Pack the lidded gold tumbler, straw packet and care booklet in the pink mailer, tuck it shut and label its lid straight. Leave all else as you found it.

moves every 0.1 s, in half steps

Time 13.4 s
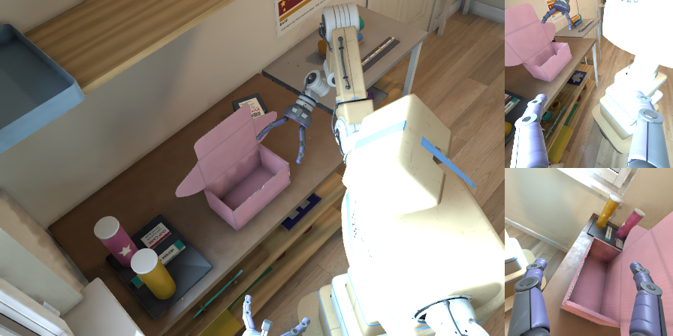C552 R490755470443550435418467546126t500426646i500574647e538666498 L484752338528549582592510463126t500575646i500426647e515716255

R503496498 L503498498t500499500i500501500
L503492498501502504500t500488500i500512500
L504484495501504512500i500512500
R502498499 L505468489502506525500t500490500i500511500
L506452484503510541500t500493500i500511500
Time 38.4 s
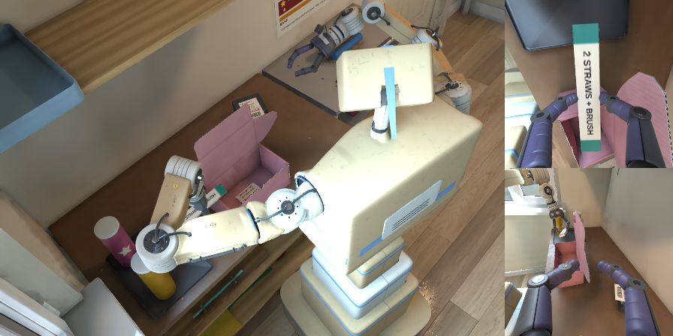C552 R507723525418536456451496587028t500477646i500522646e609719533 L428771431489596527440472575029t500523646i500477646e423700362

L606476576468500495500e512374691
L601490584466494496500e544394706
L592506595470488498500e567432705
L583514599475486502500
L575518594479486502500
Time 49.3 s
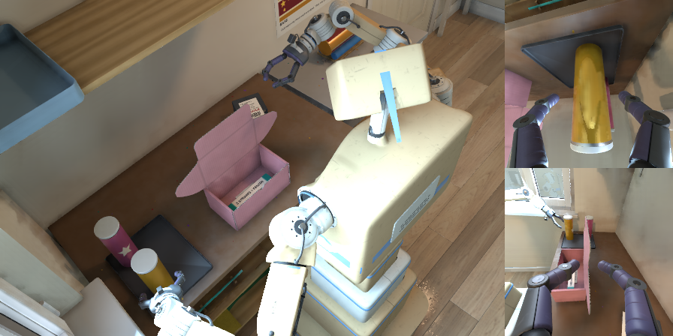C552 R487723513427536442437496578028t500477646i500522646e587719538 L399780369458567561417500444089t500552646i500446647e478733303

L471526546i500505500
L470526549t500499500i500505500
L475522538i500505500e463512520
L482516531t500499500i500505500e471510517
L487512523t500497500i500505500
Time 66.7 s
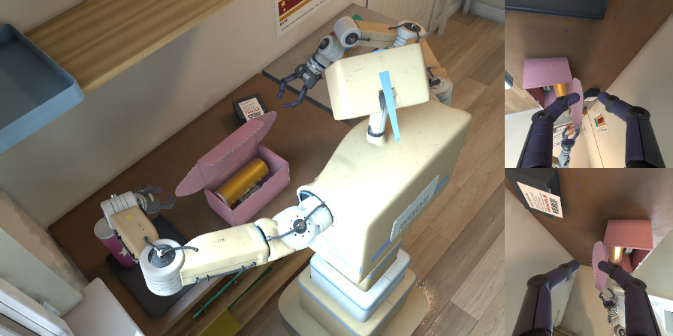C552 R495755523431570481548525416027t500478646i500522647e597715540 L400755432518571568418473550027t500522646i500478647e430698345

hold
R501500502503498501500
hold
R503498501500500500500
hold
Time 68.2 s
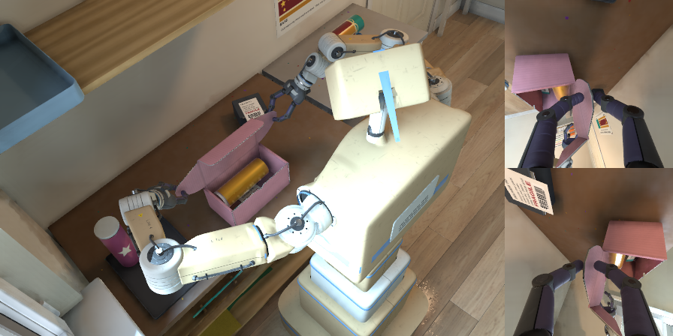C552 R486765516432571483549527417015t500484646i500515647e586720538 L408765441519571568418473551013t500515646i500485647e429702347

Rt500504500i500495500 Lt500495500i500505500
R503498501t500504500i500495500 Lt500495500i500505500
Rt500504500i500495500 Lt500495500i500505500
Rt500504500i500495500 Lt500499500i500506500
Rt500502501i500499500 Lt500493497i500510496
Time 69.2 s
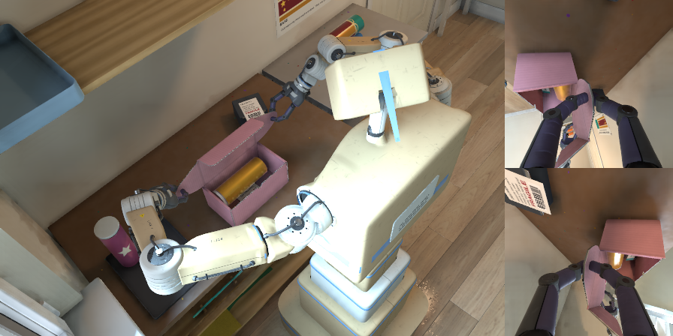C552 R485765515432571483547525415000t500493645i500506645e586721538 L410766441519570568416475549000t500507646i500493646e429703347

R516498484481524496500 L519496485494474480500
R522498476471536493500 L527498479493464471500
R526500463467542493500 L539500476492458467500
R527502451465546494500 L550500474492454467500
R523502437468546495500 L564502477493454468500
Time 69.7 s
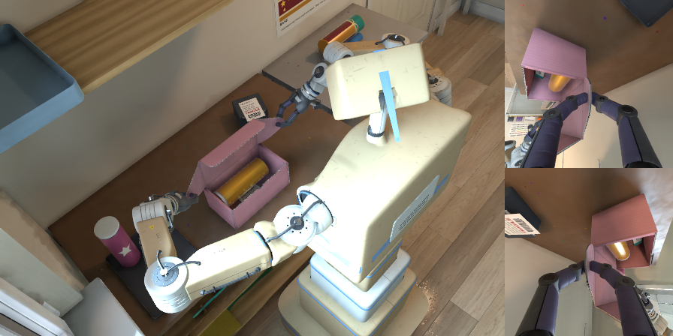C552 R490766507430571488516500401000t500493644i500506645e588724538 L418766436513571569402500518000t500506645i500493646e432706338

R516502430468546495500 L571502484495454467500
R503502426469546497500 L574502496498454468500
R491502429469544497500e423490479 L573500509497456471500
R481502428470544498500t500524485i500460469e410468473 L573500519497456471500t500473483
R476504435473542499500e406454471 L568502527497460471500
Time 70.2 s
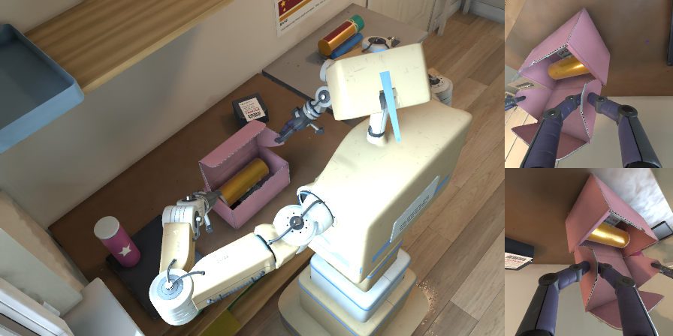C552 R489767489429570498477473406000t500495643i500507646e573722534 L436767437503571571406526478000t500504644i500492647e435708332

R477508443477536498500t500523486i500459468e413456464 L558506526501466476500t500474484i500542467e484488534
R485516455483526499500e435466467 L547514519501474483500e481492532
R498532465493512500500t500522487i500458466e462488479 L537530504500488493500
R514552474502500499500t500517491i500466477 L529548490500500500500
R517550482503494498500t500505498i500486494 L519546485501506504500t500476485i500544465
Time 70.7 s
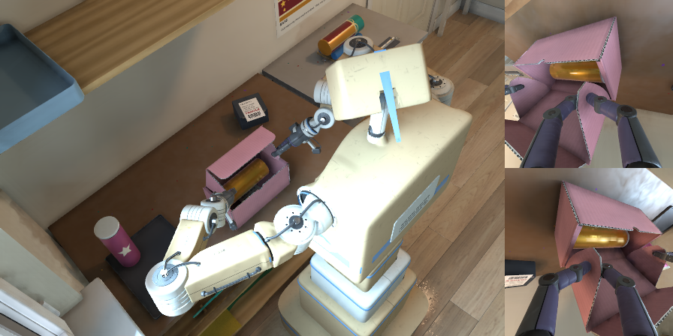C552 R487774480429570503463467413000t500496642i500508647e558716527 L445775439499570571413534465000t500503643i500491648e432708338

R514542488t500498501i500501500 L513538487499506503500
R510524493t500496500i500502499 L507520493
Rt500494501i500504499
Rt500485502i500511498 Lt500477486i500544464
R504498499500498500500t500483503i500510499
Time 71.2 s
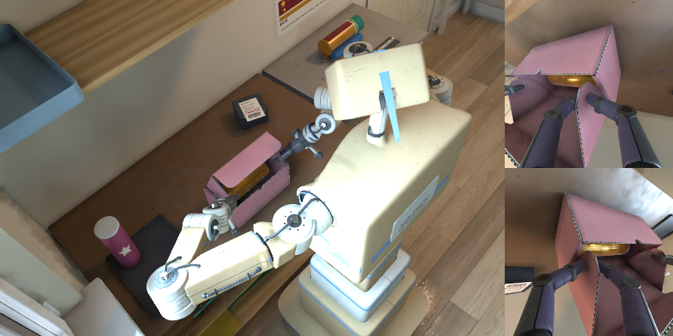C552 R488779479429571502464467413016t500484644i500516646e559721527 L446779438499570571412533466000t500503643i500491648e433710337

Rt500484503i500506500
Rt500489502
Rt500500501
R508490494500492500500t500506500
R517480489500484500500t500507499 Lt500478487i500544463
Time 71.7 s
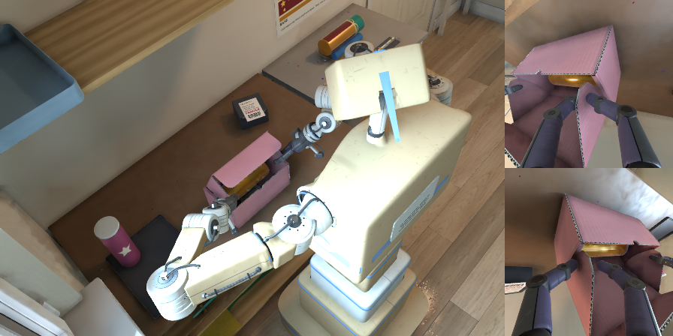C552 R488779478429571500466467412029t500475647i500520646e560722528 L446779438499570571412533466000t500503643i500491648e433710336

R528466484500472500500
R538456482500466500500t500495500i500507500 L504500499
R549452501500472500500t500482500i500519500
R554452527500482500500t500482500i500519500
R545442542498488501500
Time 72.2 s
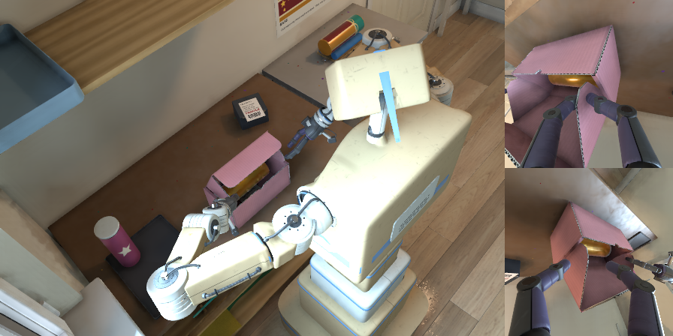C552 R499768479431571485487467406059t500461646i500537647e573716535 L446779438499570571412533466000t500503643i500491648e433710336

R528428546495486503500
R504416538494482506500e574462518 Lt500479488i500545462
R480410528493476507500
R452418515491466508500
R435434503491456508500
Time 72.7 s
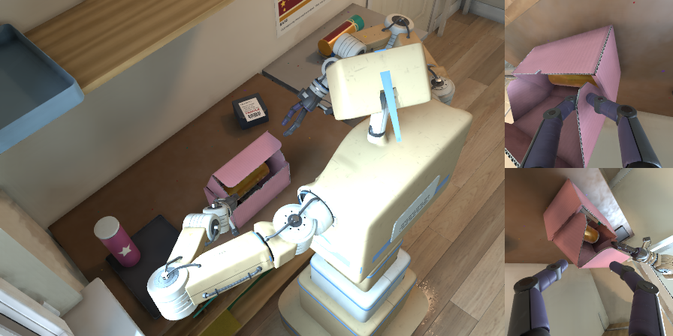C552 R495748486433566466510462408065t500459646i500540647e588708539 L446778438499570571412533466000t500503643i500491648e433710336

R420458491491450508500
R411480478491446508500
R411500471491446508500 Lt500479489i500545461
R414512468492450510500
R428524471494458509500
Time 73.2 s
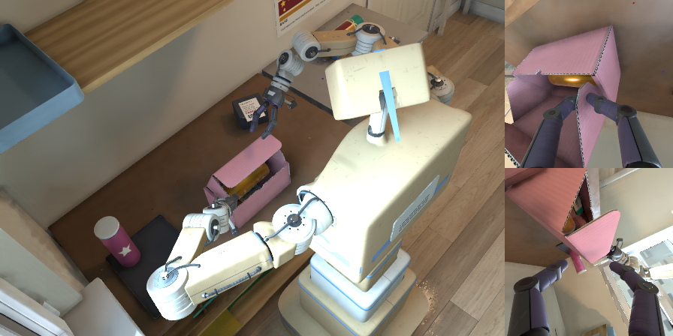C552 R473746479453558434552457426065t500459646i500540647e565708531 L446779438499570571412533466000t500503644i500491648e433710336

R445536472497468507500
R470542477499480506500
R492540481499492503500 Lt500484492i500538472
R506534487 Lt500495498i500515493
R511528491500500500500 Lt500501500i500499500
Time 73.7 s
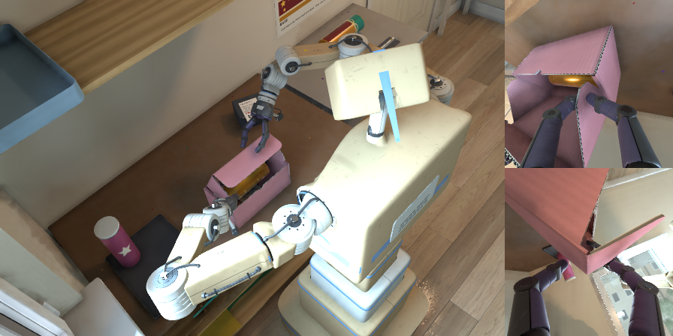C552 R467756473461556427562457434065t500459646i500540647e553710523 L446779438499570571412533466000t500504644i500490648e433710337

R508514494 Lt500503500i500497500
Lt500505500i500496499
Lt500516501i500489498
Lt500518502i500490499
Ri500501500 Lt500517501i500494499
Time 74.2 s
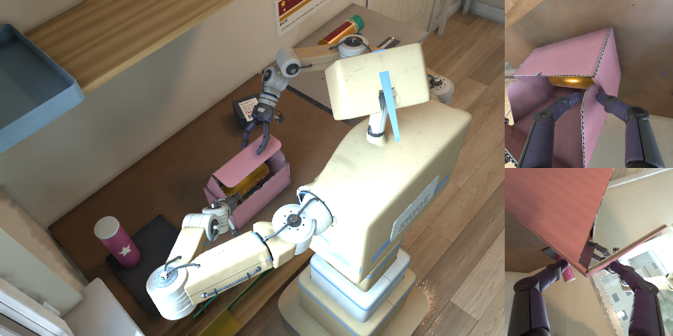C552 R468757473461556427562457434065t500459646i500540647e553712524 L446779437500571571412533467025t500521645i500479647e433710337

Lt500507501i500499500
Lt500498501i500501500
L505492497500506500500t500495501
Rt500501500 L509484489500512500500
R506500498503500505500t500505500 L516470477500524500500t500498500
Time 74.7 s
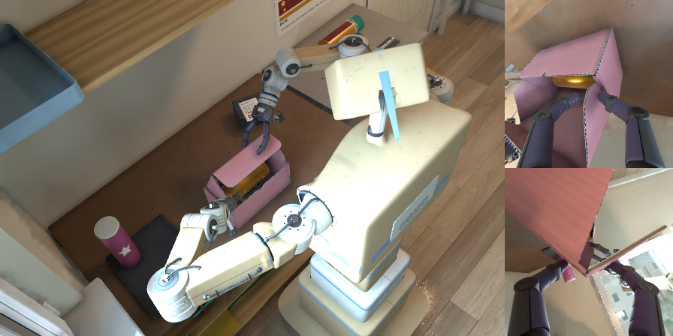C552 R468757473461556427562458434065t500459646i500541646e553712524 L447777436504571571410533472025t500521646i500480647e433710335

R508504494508500509500 L520460465500534500500
R512510492517500515500t500501500i500498500 L507454457500532500500
R516516487524500522500t500505499i500490499 L481454450500520500500t500498500i500502500
R516520484529500529500i500489499e530508521 L457460457501520504500t500494500i500505500
R517522486530500531500t500506499 L445472472501530509500i500505500
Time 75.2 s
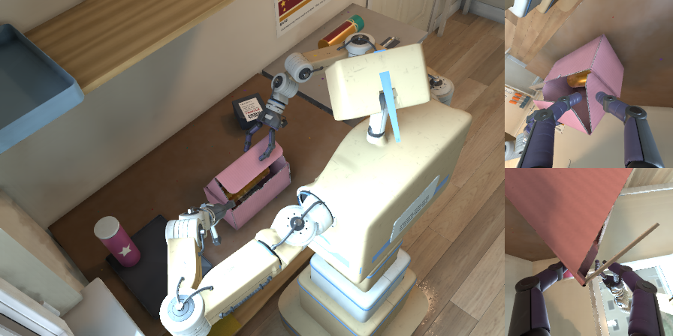C552 R470761470450561438568483429057t500463645i500536646e559714528 L443767425519570569405531494018t500517646i500483647e441711323

R516522487530500528500 L446484498503548515500t500494500i500505500
R513524491530500528500t500506500 L448494520504562521500t500494500i500505500
R513524491532500529500t500507500i500494500 L456502534505570526500t500494500i500505500
R513524491532500529500t500507500i500493500 L459506537507570529500t500494500i500506500e451460607
R512524492532500529500i500492499 L463504534509566528500t500494500i500506500e459458601
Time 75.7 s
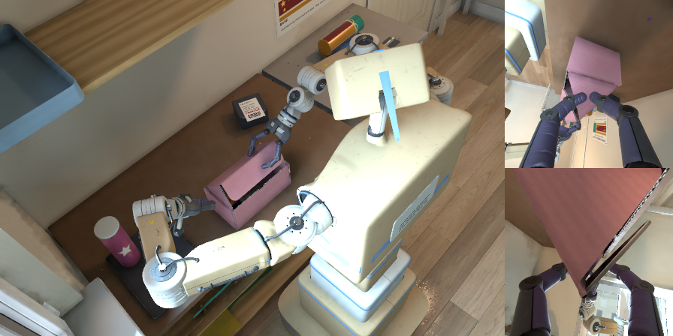C552 R472766468435561455568520429047t500468646i500532646e564717530 L431767431540573555413512548001t500508646i500490647e431705340

R510524493530500528500 L469502525512558521500i500506500
R510528493530500528500t500506499i500492499 L477502520510546515500t500498499i500503499
R510526493528500527500t500507499i500491499 L486498514508532512500t500489495i500516493
R512526492521502520500t500508499i500490499 L494498506504516507500t500495498i500507497
R513526491t500508499i500488498 L501498502
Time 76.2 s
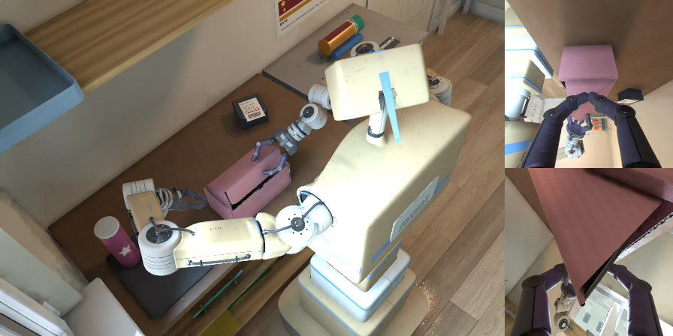C552 R474773467422554468560549437040t500472646i500528646e566725531 L426768434549574547431500572000t500505646i500493647e427699357

R515524490498500497500t500510498i500487497 Lt500497498
R515522490486500486500 L503498501498500501500i500505497
R513520491475500476500t500504499i500496499
R512518492470500472500t500499500i500503501 Li500505498
R508516494468500471500t500497500i500505501
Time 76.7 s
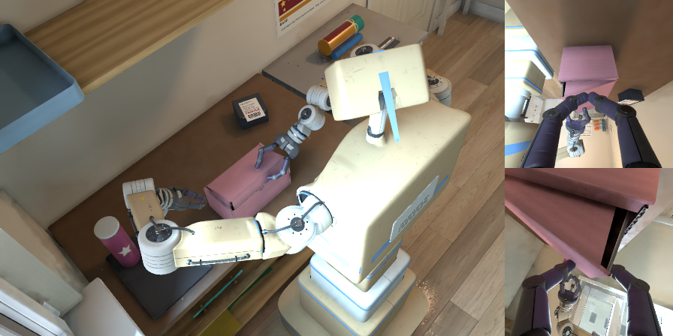C552 R476778464431559458566527430038t500471646i500526646e566727530 L426769435548574546431500572000t500505646i500492647e427699357

R505516497468500471500t500496500i500507500e487492494 Li500505498
R503512501470500469500t500494500i500508500e486492493 Lt500497499
R501512502470500469500t500494500e484498491
R501510502473500474500t500494500
R503508501481500482500 Lt500497498
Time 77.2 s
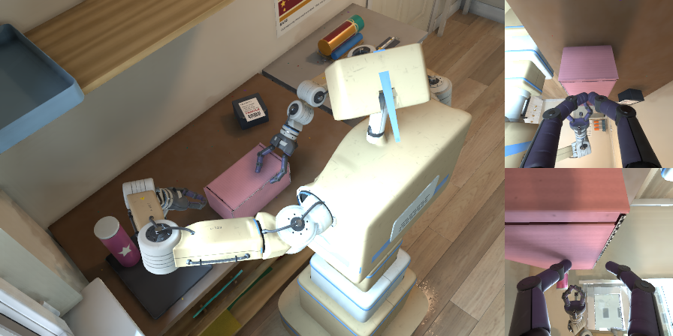C552 R477781463446561442569492428053t500465645i500534646e564726529 L426769435548574546431500572000t500506646i500493647e427699357

R504494502488500489500t500496501
R506480506t500497501i500499500 Li500504498
R511464517503504501500t500511500i500488500
R514454529511512505500t500512500 Lt500498499
R515460552521524513500t500512500i500489501
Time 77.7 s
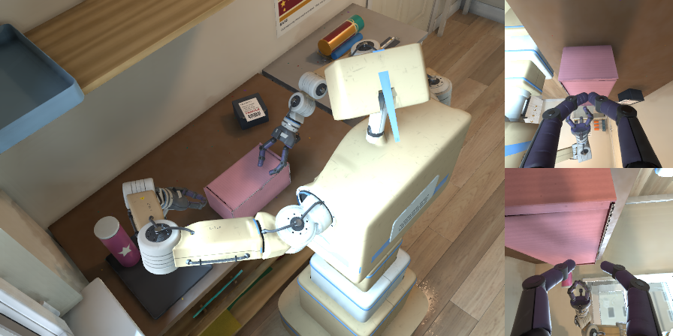C552 R478776467445562444565490425038t500471646i500526646e566723531 L426769435548574546431500572000t500506645i500493646e427699357

R511480574531534518500t500505500i500496500
R498492595540538521500t500505500i500497500
R478496608546534522500t500504499i500494498
R462498612548526521500t500509497i500486495e501492502
R452500616548524518500t500504499i500495499
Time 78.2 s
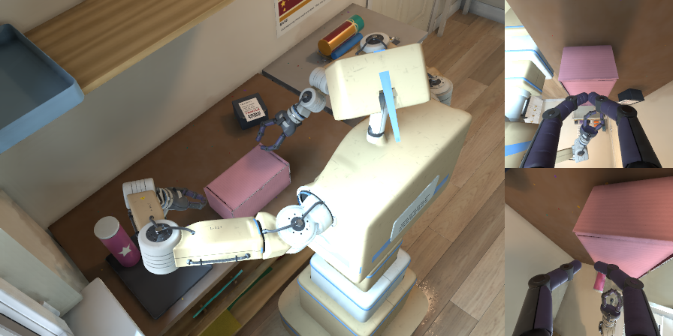C552 R473774495422562489539533414014t500482644i500513644e573720534 L426769435548574546431500572000t500506646i500493646e427699357

R457504613552526513500t500499501i500504502
R465510610557532506500
R478524601560540493500
R492534582558546483500
R503540563557550474500
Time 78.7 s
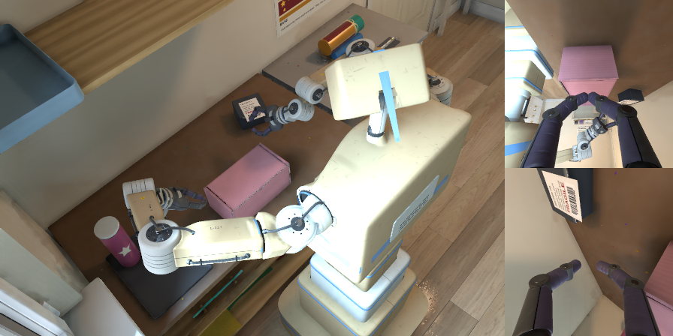C552 R467779522430558542517570431023t500480646i500519647e562721529 L426769435548574546431500572000t500506646i500493646e427699357

R511542545552550470500i500501500
R518544534548550468500 L504496499
R519540526541546471500
R517532518531536475500e443544403
R514522510522524483500e467528433
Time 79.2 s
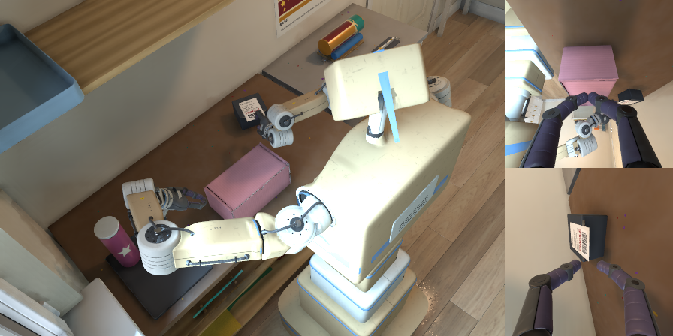C552 R470789531466549580515587453024t500480646i500520647e541734505 L426768434548574546431500572000t500506646i500493646e427699357

R513514506512514489500
R508504502505506497500
hold
Li500503499
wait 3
R506496498
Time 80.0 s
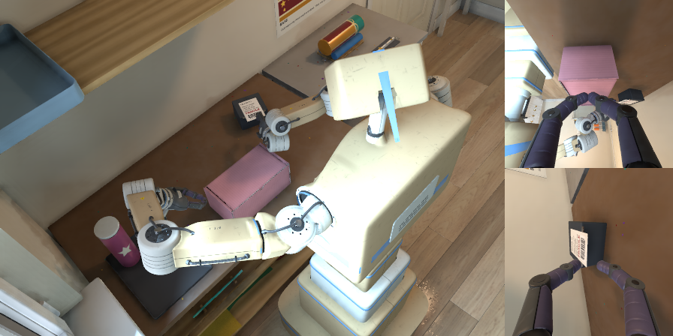C552 R471790532470547583516588456024t500480646i500520647e539736500 L426768435548574546431500572000t500506646i500493646e427699357

hold
hold
hold
R501502509
R496508519
R492514534
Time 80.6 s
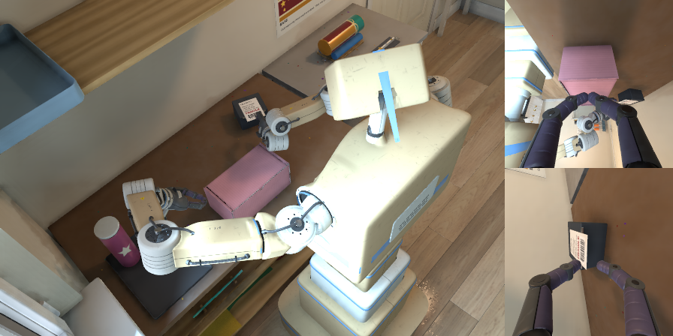C552 R470792534471547583516588456024t500480646i500520647e539736500 L426768435548574546431500572000t500506646i500493646e427699357

R488516544
R488510544
R489504538t500505500i500495500
R492500532
R495498525t500505500i500495500
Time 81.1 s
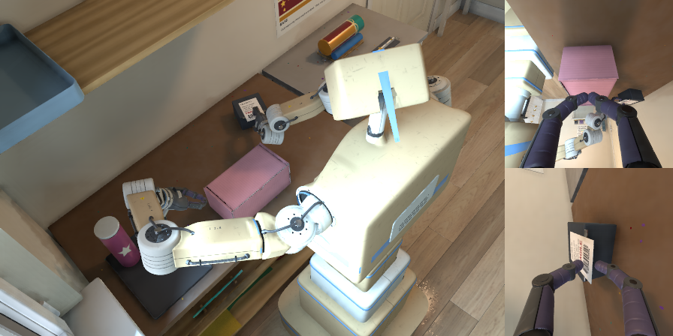C552 R467795544471547583516588456016t500484646i500516647e538733500 L426768435548574546431500572000t500506646i500493646e427699357

R499498513t500505500i500495500
R502496503500498500500t500505500i500495500
Rt500505500i500495500
R504496499t500505500i500495500
Rt500505500i500495500
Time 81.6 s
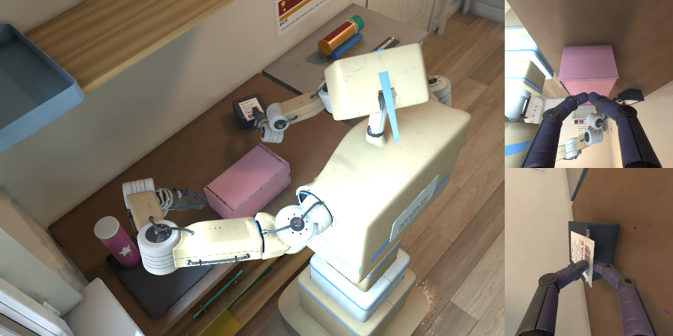C552 R466795545470547583516588456001t500492646i500509647e538733501 L426768435548574546431500572000t500506646i500493646e427699357

Rt500504500i500495500
Rt500505497i500492496
Rt500516491i500475486
Rt500526483i500462473
Rt500528481i500460469
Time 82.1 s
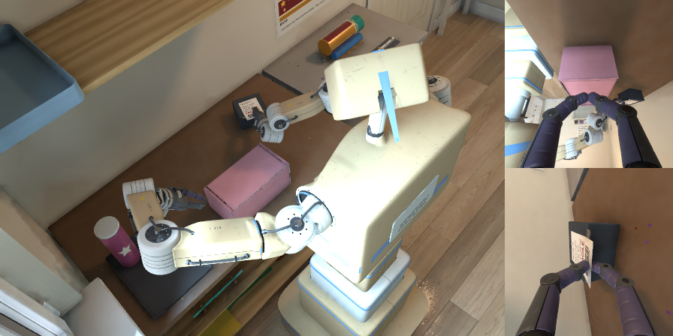C552 R466794546470547583516588456000t500494645i500506646e538733501 L426768435548574546431500572000t500506646i500493646e427699357

Rt500528481
R504486499i500462471
R504472499t500527482
R507452496500496500500
R508434490500492500500i500462471
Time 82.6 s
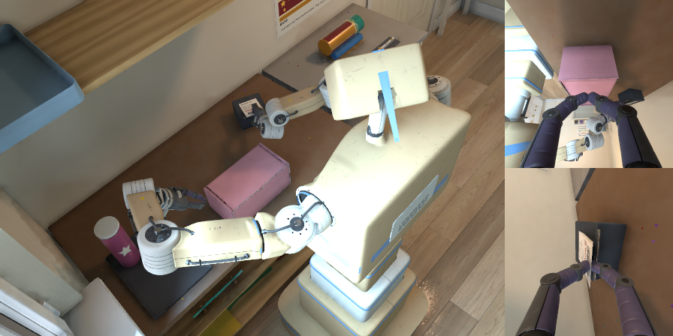C552 R466788545468547583517588457000t500495644i500505645e539730503 L426768434548574546431500572000t500506646i500493646e427699357

R511418483499484498500
R515410476499476498500
R516412466499464498500
R517424457501452497500
R518446452501446497500
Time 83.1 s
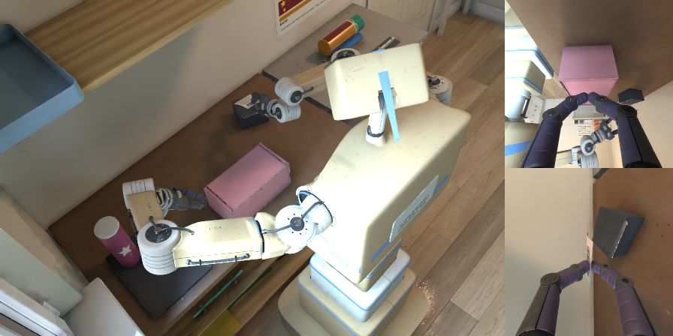C552 R469768537446548569531588464000t500495644i500505645e549721519 L426768435549574546431500572000t500506646i500493646e427699357

R518466452501444497500
R517474450499440496500
R514478450497440495500
R513476443498438497500
R509476441498438497500
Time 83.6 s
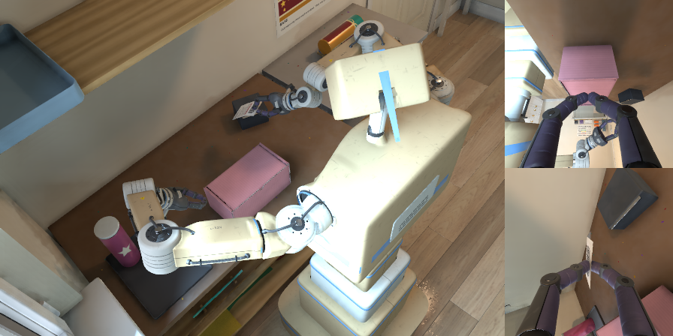C552 R471763523421550534548586484000t500495644i500505645e567707533 L426768435549574546431500572000t500506646i500493646e427699357

R506478436499438498500
R502482431497438499500
R500486423497438499500
R495488420499438498500
R489492411499438498500e485496496
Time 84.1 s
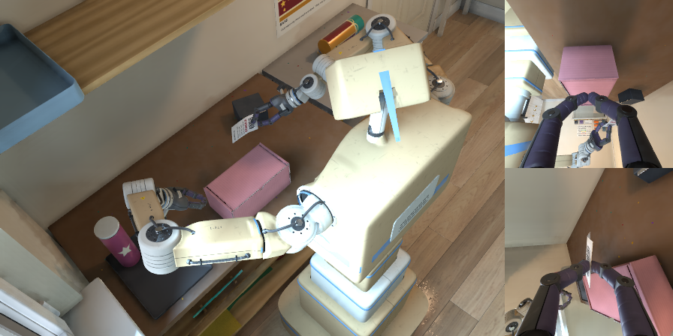C552 R470760503416553490552585510000t500495644i500505645e577705536 L426768435548574546431500572000t500506646i500493646e427699357

R487494405498440497500e469496489
R484498400498442497500e456500484
R483502403499446498500e447500478
R482504408499450498500
R485500416499454498500
